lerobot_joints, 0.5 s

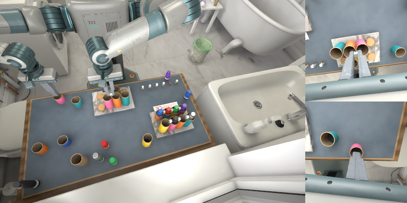R joints 131 66 -122 139 -74 82 -102, 392 -322 91, -1 1 -100, -18 -98 -1, 0. L joints 123 8 -107 101 122 -74 80, 505 -55 161, 0 0 -100, -5 -100 0, 11. Torso joints 533. Base. Camera 901 -47 778, -42 24 -88, 32 94 11
{"right_j1.pos": 131.4, "right_j2.pos": 65.8, "right_j3.pos": -122.2, "right_j4.pos": 138.9, "right_j5.pos": -74.4, "right_j6.pos": 82.2, "right_j7.pos": -102.2, "right_grip.pos": 0, "left_j1.pos": 123.5, "left_j2.pos": 8.4, "left_j3.pos": -107.3, "left_j4.pos": 100.8, "left_j5.pos": 121.5, "left_j6.pos": -74.1, "left_j7.pos": 80.0, "left_grip.pos": 8, "t1.pos": 532.5, "forward.pos": 0.0, "left.pos": 0.0, "turn_left.pos": 0.0}

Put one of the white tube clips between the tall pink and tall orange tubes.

{"right_j1.pos": 131.0, "right_j2.pos": 66.1, "right_j3.pos": -122.3, "right_j4.pos": 139.3, "right_j5.pos": -75.4, "right_j6.pos": 82.3, "right_j7.pos": -102.1, "right_grip.pos": 0, "left_j1.pos": 123.5, "left_j2.pos": 8.4, "left_j3.pos": -107.3, "left_j4.pos": 100.9, "left_j5.pos": 121.5, "left_j6.pos": -74.0, "left_j7.pos": 80.0, "left_grip.pos": 0, "t1.pos": 532.5, "forward.pos": 0.0, "left.pos": 0.0, "turn_left.pos": 0.0}
